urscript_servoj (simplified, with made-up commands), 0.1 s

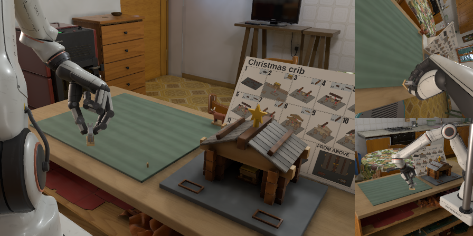R joints -51 23 102 -61 92 64, 434 289 91, -30 -27 -91, 82 -56 -10, 10, tips 22 52 176, 33 83 177, 9 82 178, -14 59 82, -31 59 74. Torso joints 474. Base. Camera -101 -455 502, 72 57 -39, 62 -78 1
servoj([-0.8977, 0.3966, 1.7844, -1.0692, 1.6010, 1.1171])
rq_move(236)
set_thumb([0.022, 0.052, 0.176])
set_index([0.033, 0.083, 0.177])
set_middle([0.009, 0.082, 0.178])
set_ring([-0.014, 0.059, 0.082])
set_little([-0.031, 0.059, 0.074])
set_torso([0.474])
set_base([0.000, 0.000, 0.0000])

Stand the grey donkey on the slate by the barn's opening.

servoj([-0.8310, 0.3567, 1.8264, -1.0416, 1.6556, 1.1597])
rq_move(255)
set_thumb([0.022, 0.060, 0.174])
set_index([0.033, 0.080, 0.176])
set_middle([0.009, 0.078, 0.176])
set_ring([-0.014, 0.059, 0.080])
set_little([-0.030, 0.059, 0.072])
set_base([0.000, 0.000, -0.0003])
